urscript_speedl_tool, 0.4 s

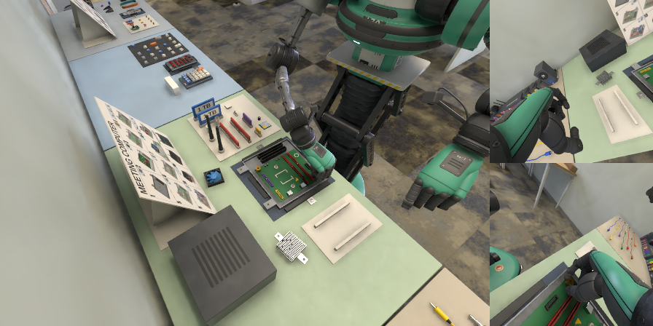R 208 678 476, 1 100 0, 82 -1 -57, 0, tips 8 35 125, 24 55 124, 6 45 70, -10 42 62, -21 41 55. L 337 489 273, -1 100 0, 74 1 67, 24, tips 17 -20 107, 16 -74 108, 6 -44 74, -10 -40 66, -21 -39 59. Base. Camera 703, -4 79 61, 100 5 0

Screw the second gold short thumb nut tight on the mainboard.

speedl(in_tool([0.000, 0.000, 0.000, 0.00, 0.00, 0.00]), a=5) # right
rq_move(255) # right
set_thumb([0.007, 0.002, -0.005]) # right
set_index([-0.011, -0.001, -0.002]) # right
set_middle([0.000, 0.000, 0.000]) # right
set_ring([0.000, 0.000, 0.000]) # right
set_little([0.000, 0.000, 0.000]) # right
speedl(in_tool([0.000, 0.000, 0.000, 0.00, 0.00, 0.00]), a=5) # left
rq_move(190) # left
set_thumb([0.000, 0.000, 0.000]) # left
set_index([0.000, 0.000, 0.000]) # left
set_middle([0.000, 0.000, 0.000]) # left
set_ring([0.000, 0.000, 0.000]) # left
set_little([0.000, 0.000, 0.000]) # left
set_base([0.000, 0.000, 0.000])
